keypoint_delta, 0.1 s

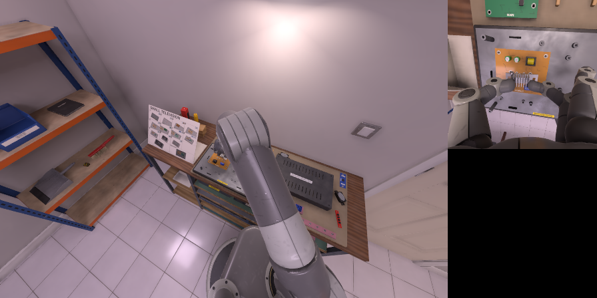R -8 789 566, -6 98 19, 89 14 -44, 22, tips 0 -25 158, 30 113 167, 0 20 160, -30 111 167. Base. Head 28 52. Camera 1742, 0 79 62, 100 0 0

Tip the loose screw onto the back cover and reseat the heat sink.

R532489492505501498497500502t500502499i500504496m500497499r500500500 B500500500 E499500
